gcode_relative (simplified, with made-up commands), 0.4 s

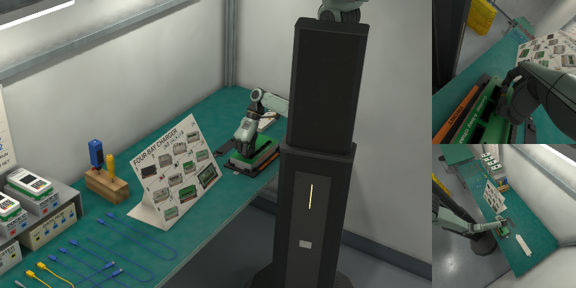R 158 330 51, -2 1 -100, -95 30 2, 0, tips 24 40 128, 30 66 130, 8 54 76, -14 52 68. Base. Camera -1892 -172 1428, 81 25 -53, 30 -95 0

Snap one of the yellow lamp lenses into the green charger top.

G91 G1 X0.6 Y0.4 Z1.1 A0.0 B0.0 C0.0 S8.6
M100 (thumb) -0.7 -6.7 0.7
M100 (index) -1.2 10.0 0.2
M100 (middle) 0.0 -1.0 5.1
M100 (ring) 0.0 -1.5 4.6
